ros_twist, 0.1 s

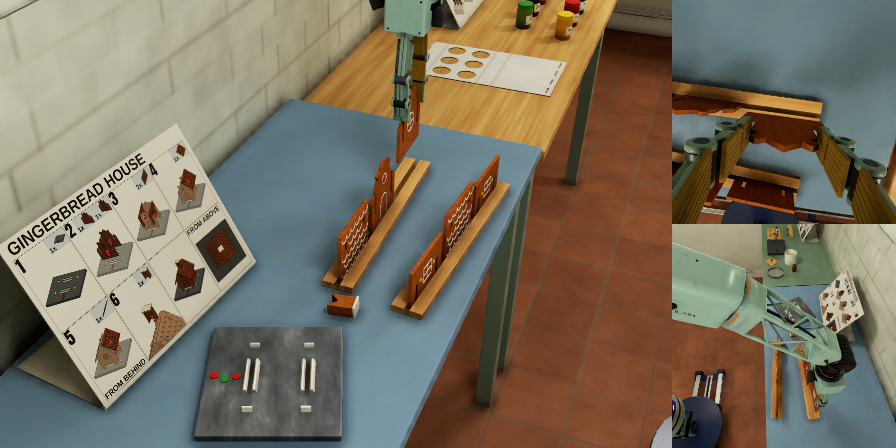R 868 -11 200, 0 0 -100, 2 -100 0, 81. Base. Camera 367 1457 993, 34 -74 -58, -91 -41 -1

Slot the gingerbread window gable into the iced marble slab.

twist: {linear: {x: -0.016, y: 0.020, z: 0.030}, angular: {x: 0.00, y: 0.00, z: 0.00}}
gripper: {position: 0.079}
cmd_vel: {linear: {x: 0.000, y: 0.000}, angular: {z: 0.00}}
